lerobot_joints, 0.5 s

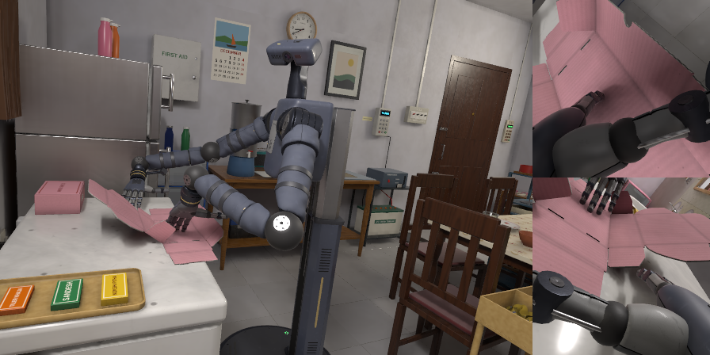R joints 56 21 -53 38 105 -79 -96, 605 -146 838, -3 24 -97, -9 97 24, 96, tips 122 1 32, 27 144 97, 4 154 102, -18 145 97, -39 125 83. L joints 11 42 -28 123 52 -84 -31, 386 195 861, 2 26 -97, -30 92 24, 96, tips 122 -1 32, 25 -144 96, 2 -157 97, -18 -144 97, -39 -120 89. Torso joints 742. Base. Camera 313 1218 1281, -15 -97 -19, -99 13 10
{"right_j1.pos": 55.8, "right_j2.pos": 21.3, "right_j3.pos": -52.8, "right_j4.pos": 38.0, "right_j5.pos": 105.4, "right_j6.pos": -79.3, "right_j7.pos": -96.1, "right_grip.pos": 100, "right_thumb_x.pos": 121.7, "right_thumb_y.pos": 0.9, "right_thumb_z.pos": 31.6, "right_index_x.pos": 26.9, "right_index_y.pos": 143.5, "right_index_z.pos": 96.9, "right_middle_x.pos": 4.1, "right_middle_y.pos": 153.7, "right_middle_z.pos": 101.6, "right_ring_x.pos": -17.9, "right_ring_y.pos": 145.2, "right_ring_z.pos": 97.2, "right_little_x.pos": -39.0, "right_little_y.pos": 125.1, "right_little_z.pos": 82.9, "left_j1.pos": 11.2, "left_j2.pos": 42.4, "left_j3.pos": -27.6, "left_j4.pos": 123.4, "left_j5.pos": 51.8, "left_j6.pos": -84.1, "left_j7.pos": -30.9, "left_grip.pos": 100, "left_thumb_x.pos": 122.1, "left_thumb_y.pos": -1.3, "left_thumb_z.pos": 32.1, "left_index_x.pos": 25.0, "left_index_y.pos": -143.7, "left_index_z.pos": 96.3, "left_middle_x.pos": 1.7, "left_middle_y.pos": -157.5, "left_middle_z.pos": 96.8, "left_ring_x.pos": -18.1, "left_ring_y.pos": -144.4, "left_ring_z.pos": 97.3, "left_little_x.pos": -39.4, "left_little_y.pos": -119.8, "left_little_z.pos": 89.1, "t1.pos": 742.1, "forward.pos": 0.0, "left.pos": 0.0, "turn_left.pos": 0.0}

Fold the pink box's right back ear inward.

{"right_j1.pos": 56.0, "right_j2.pos": 17.5, "right_j3.pos": -53.3, "right_j4.pos": 36.5, "right_j5.pos": 103.6, "right_j6.pos": -77.4, "right_j7.pos": -95.6, "right_grip.pos": 100, "right_thumb_x.pos": 121.7, "right_thumb_y.pos": 0.9, "right_thumb_z.pos": 31.5, "right_index_x.pos": 27.0, "right_index_y.pos": 143.9, "right_index_z.pos": 96.2, "right_middle_x.pos": 4.2, "right_middle_y.pos": 153.7, "right_middle_z.pos": 101.6, "right_ring_x.pos": -17.8, "right_ring_y.pos": 145.4, "right_ring_z.pos": 97.2, "right_little_x.pos": -39.4, "right_little_y.pos": 124.9, "right_little_z.pos": 82.7, "left_j1.pos": 12.7, "left_j2.pos": 41.7, "left_j3.pos": -29.7, "left_j4.pos": 122.3, "left_j5.pos": 50.6, "left_j6.pos": -86.9, "left_j7.pos": -30.7, "left_grip.pos": 100, "left_thumb_x.pos": 121.9, "left_thumb_y.pos": -1.1, "left_thumb_z.pos": 30.9, "left_index_x.pos": 25.4, "left_index_y.pos": -142.6, "left_index_z.pos": 97.1, "left_middle_x.pos": 7.7, "left_middle_y.pos": -153.4, "left_middle_z.pos": 101.9, "left_ring_x.pos": -18.1, "left_ring_y.pos": -144.4, "left_ring_z.pos": 97.2, "left_little_x.pos": -39.7, "left_little_y.pos": -120.3, "left_little_z.pos": 87.4, "t1.pos": 741.7, "forward.pos": 0.0, "left.pos": 0.0, "turn_left.pos": 0.0}
